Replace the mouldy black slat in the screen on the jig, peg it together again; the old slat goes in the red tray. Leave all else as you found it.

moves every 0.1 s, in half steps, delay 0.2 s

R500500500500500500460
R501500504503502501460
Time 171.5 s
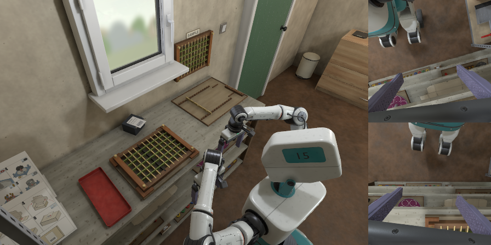C544 R562727428500600500420500440128e635673441 L529732371500600500420500440128e515683299

R506502511506504504460
R514502523511506509500
R523504535519510512460
R528504543524512515460
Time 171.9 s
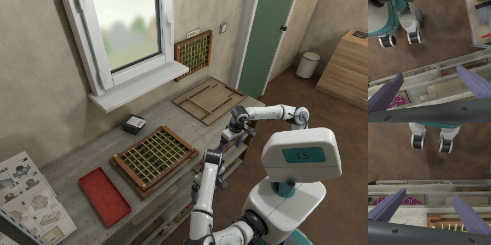C544 R563727429499600502419500441111e637672441 L529732371500600500420500440128e515683299

R529504547527514516463
R530504549527516518500e563480487
R532504548529514515500e559486488
R533502548530514513500e547496503
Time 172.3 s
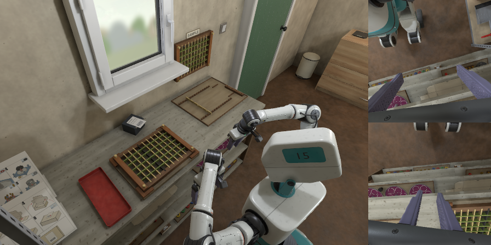C544 R569728439487597522413500450034e649669442 L529732371500600500420500440128e515683299

R532502550530516513500e539504510
R532502550530516513500e536506511
R533502548529514511500e529508511
R530500543527512510500e519508512
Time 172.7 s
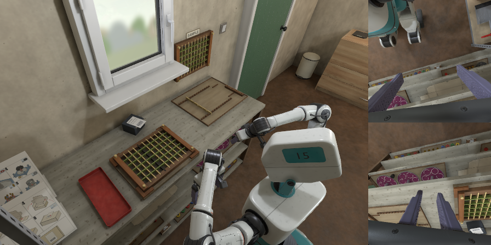C544 R576729450480587545408500460034e660667441 L529733371500600500420500440128e515683299

R525500536524512509500e512510515
R520500527518510504500e503510516
R512500517511506502500e498508513
R505500509e499506509
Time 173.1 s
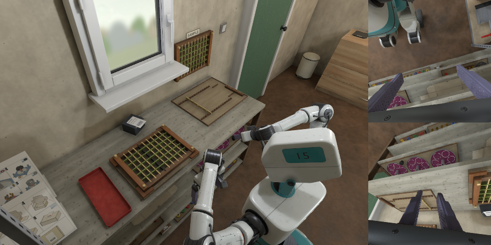C544 R582729458479576562405499468034e666669444 L529732371500600500420500440128e515683299

hold
hold
R500500500
R500496500 L500496500
R500484500e499484498 L500484500e500484500
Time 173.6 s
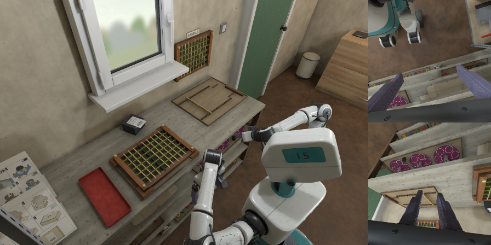C544 R584729461480572566404500471034e666671446 L529732371500600500420500440128e515683299

R500470500e499466498 L500468500e500468500
R500458500e500458500 L500456500e500458500
R500448500e500458500 L500450500e503456501
R500452500e500458500 L500454500e503456501
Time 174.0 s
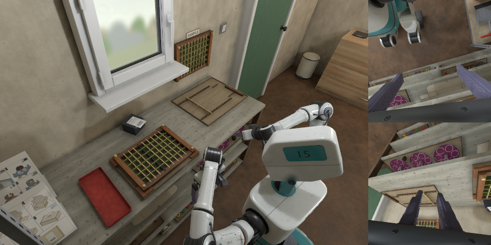C544 R583725461480572566404500471034e666667446 L529728371500600500420500440128e515679299

R500458500e500458500 L500458500e500458500
R500460500e500458500 L500458500e500458500
R500460500e500458500 L500458500e500458500
R500458500e500458500 L500460500e500458500
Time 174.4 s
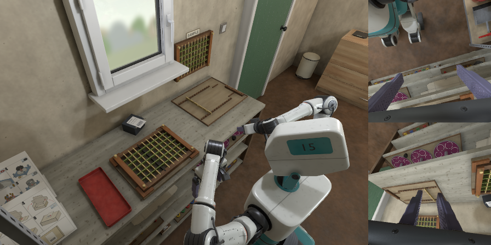C544 R584714461480572566404500471034e666658446 L529718371500600500420500440128e516670299

R500460500e500458500 L500460500e500460500
R500464500e498460501 L500464500e498462501
R500476500e496462501 L500476500e496466499
R500490500e496480501 L500490500
